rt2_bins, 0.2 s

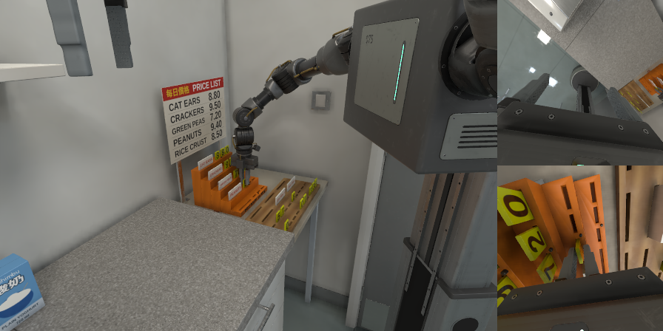R 398 -565 884, 1 0 -100, -87 49 -1, 14. L 563 220 1422, 0 0 -100, 0 -100 0, 110. Base. Camera 405 584 1435, -2 -92 -38, -100 3 -2

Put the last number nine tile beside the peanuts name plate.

0 128 128 128 128 128 128 200 128 128 128 128 128 128 0 128 128 128
